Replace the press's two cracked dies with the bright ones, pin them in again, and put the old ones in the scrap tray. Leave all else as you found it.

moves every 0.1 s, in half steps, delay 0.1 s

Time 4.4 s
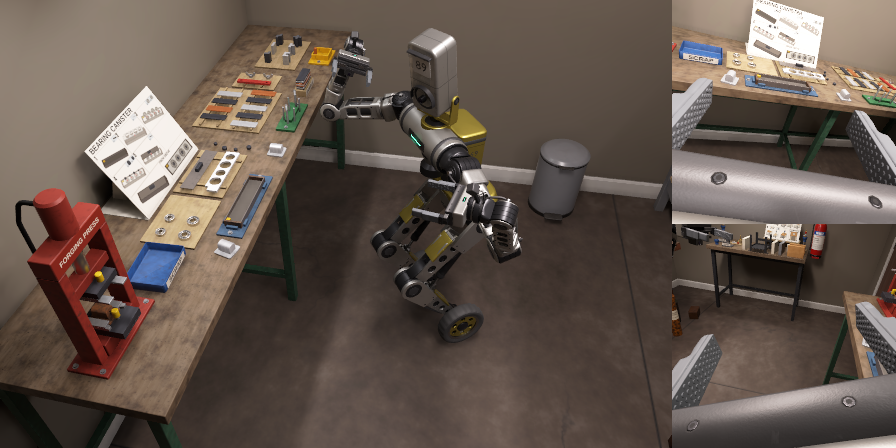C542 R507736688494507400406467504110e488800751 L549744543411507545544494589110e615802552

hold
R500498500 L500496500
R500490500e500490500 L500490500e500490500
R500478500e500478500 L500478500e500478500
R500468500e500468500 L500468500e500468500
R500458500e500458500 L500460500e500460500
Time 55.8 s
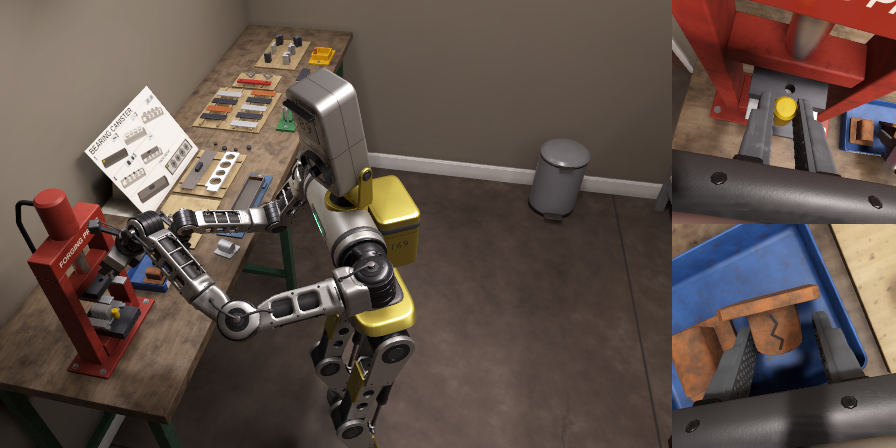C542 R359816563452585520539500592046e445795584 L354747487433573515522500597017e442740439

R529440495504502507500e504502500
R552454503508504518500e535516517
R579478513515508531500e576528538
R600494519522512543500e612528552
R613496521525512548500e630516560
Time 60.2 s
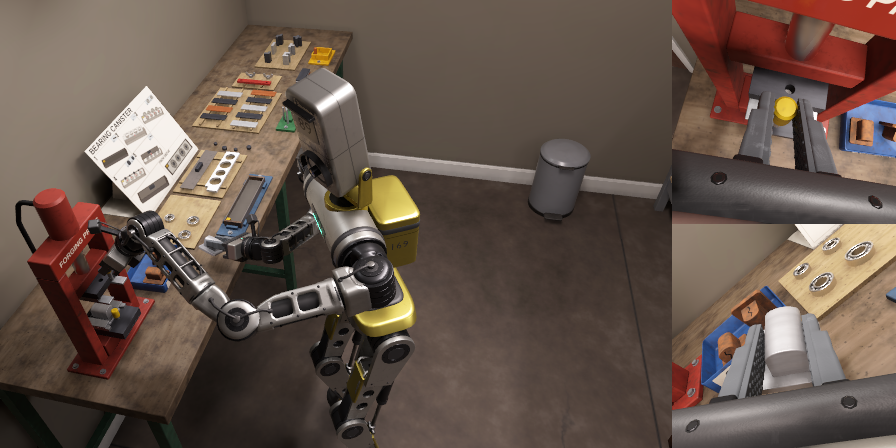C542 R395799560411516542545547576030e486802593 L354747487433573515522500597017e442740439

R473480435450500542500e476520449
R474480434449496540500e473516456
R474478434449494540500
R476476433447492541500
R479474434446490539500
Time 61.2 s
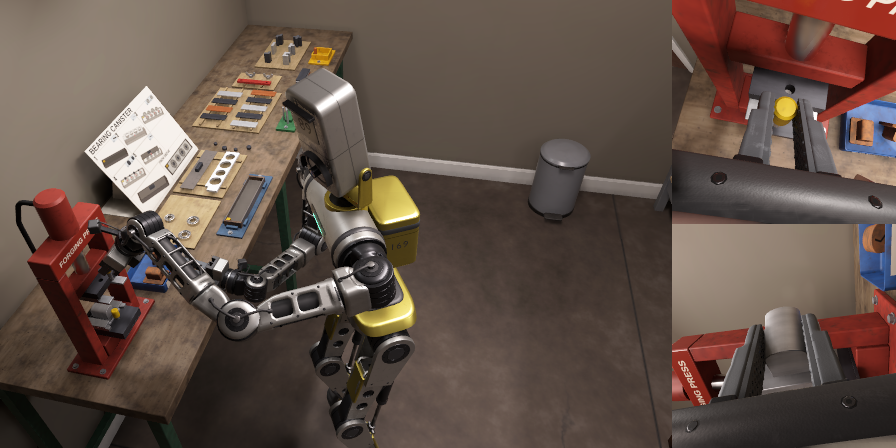C542 R383786522406483528479597490030e472807568 L354747487433573515522500597017e442740439

R481472437441480531500
R477474439441480526500
R476476440440480524500
R474476441439480523500
R470478443440478520500
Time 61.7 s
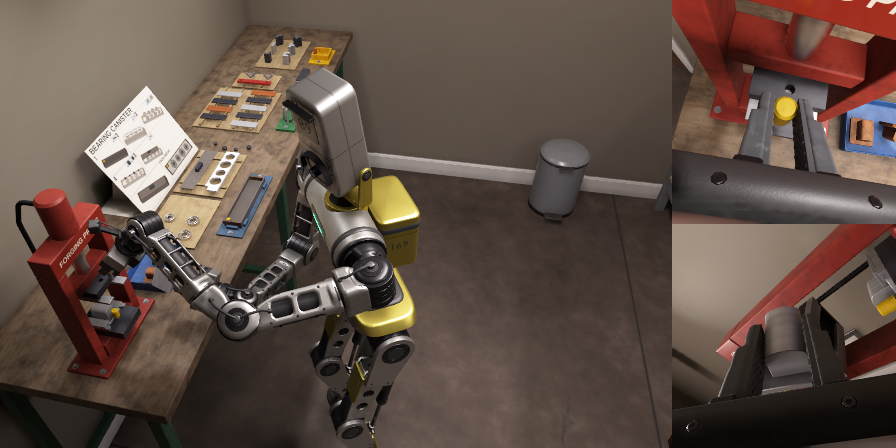C542 R377780506406474524465570438030e463805555 L354747487433573515522500597017e442740439

R469478444440478520500
R467480445439480518500
R466482448441480517500
R468482451443482516500
R472484458450484512500
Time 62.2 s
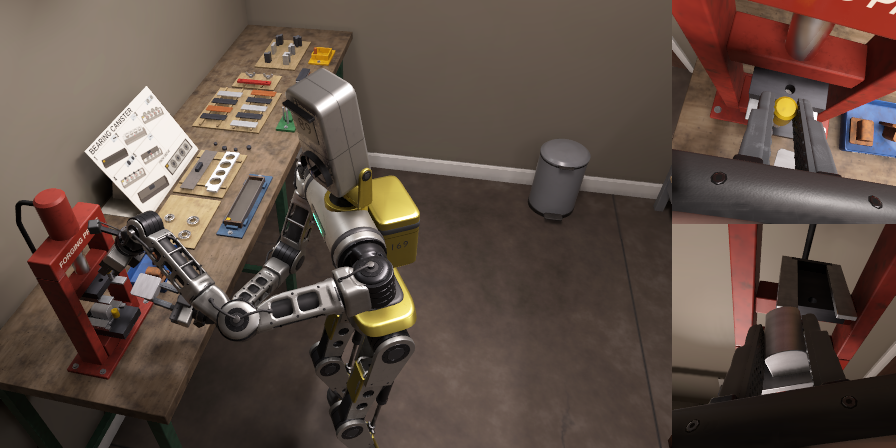C542 R369776493407471522470525408030e453799542 L354747487433573515522500597017e442740439

R478488469462488510500
R487492482478492506500
R496494493490496503500
hold
R500498500
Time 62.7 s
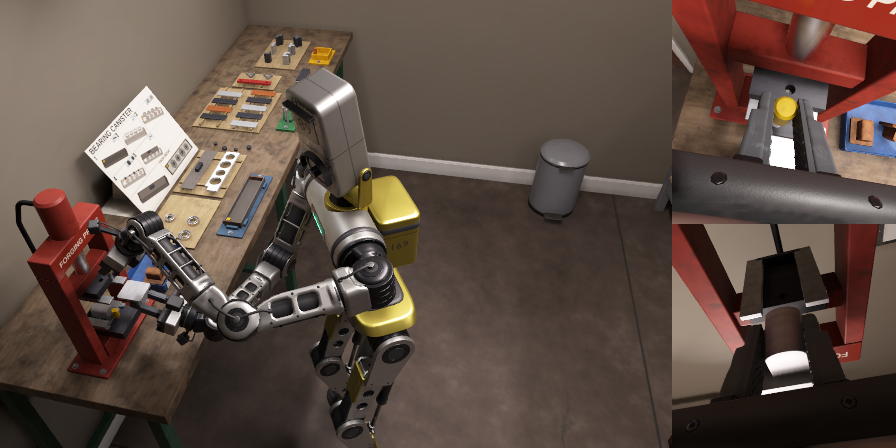C542 R365774487407471522477500403030e451796538 L354747487433573515522500597017e442740439

hold
hold
R482498505501500502500
R465500511
R461504513
R471504509
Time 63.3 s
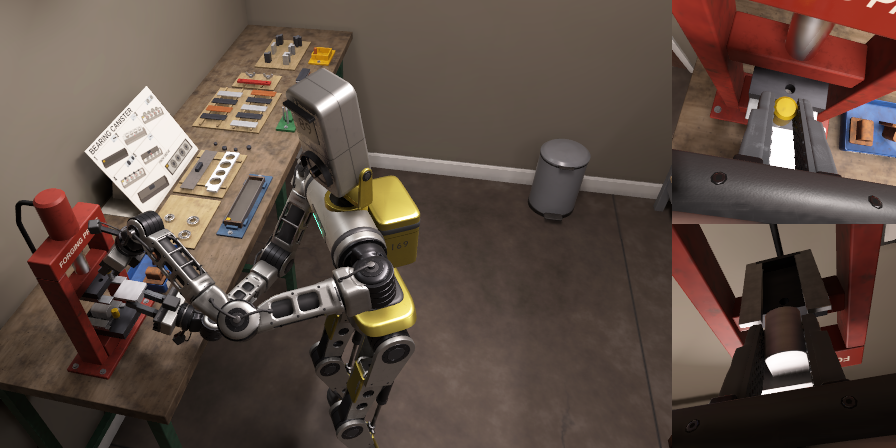C542 R359775488407471522477500403030e447794538 L354748487433573515522500597017e442740439

R476500507
R476498507
R484500504
R494500501
hold
